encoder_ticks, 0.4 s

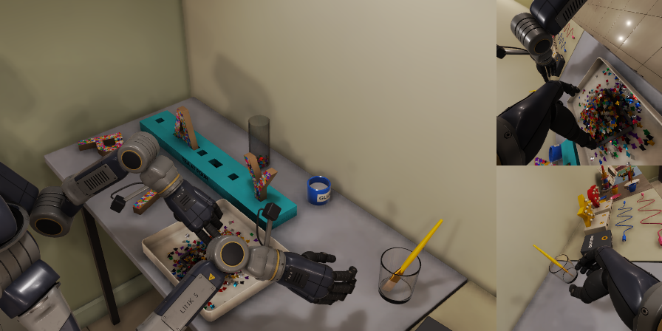R joints 68 45 -62 94 -2 -61 119, 607 -474 119, 88 5 -47, 4 -100 -4, 32, tips 15 23 124, 21 71 125, 4 70 125, -12 71 122, -28 73 109. L joints -36 51 -12 76 20 -83 -46, 477 -212 93, 40 -1 -91, 1 100 0, 96, tips 15 13 123, 24 -106 124, 6 -106 125, -10 -41 66, -21 -39 59. Torso joints 461. Base. Camera -3 -948 926, 51 62 -59, 76 -65 -2
2821,2556,1337,3121,2020,1351,3406,32,15,23,124,21,71,125,4,70,125,-12,71,122,-28,73,109,1643,2627,1909,2917,2275,1100,1523,96,15,13,123,24,-106,124,6,-106,125,-10,-41,66,-21,-39,59,461,0,0,2048

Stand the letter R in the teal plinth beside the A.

2821,2557,1337,3121,2020,1352,3406,33,15,23,124,21,71,125,4,70,125,-12,71,121,-27,72,110,1644,2604,1906,2916,2273,1122,1518,96,15,13,123,24,-105,124,6,-106,125,-10,-41,67,-21,-38,59,461,0,0,2048
